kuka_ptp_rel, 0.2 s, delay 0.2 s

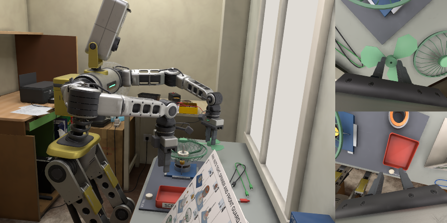R joints 106 63 -112 114 -87 80 18, 398 -275 132, 0 0 -100, 53 -85 0, 42. L joints 94 20 -109 63 -78 76 -99, 560 133 98, 0 0 -100, -63 77 0, 31. Torso joints 384. Base. Camera 544 -1234 579, -14 96 -25, 99 16 4

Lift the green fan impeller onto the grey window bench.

R: PTP_REL {A1 0.68, A2 -1.09, A3 1.18, A4 -1.47, A5 1.32, A6 1.26, A7 24.32}
L: PTP_REL {A1 -2.30, A2 -0.68, A3 -0.60, A4 -1.61, A5 -1.09, A6 -2.25, A7 -0.09}
L: GRIP(25.8)
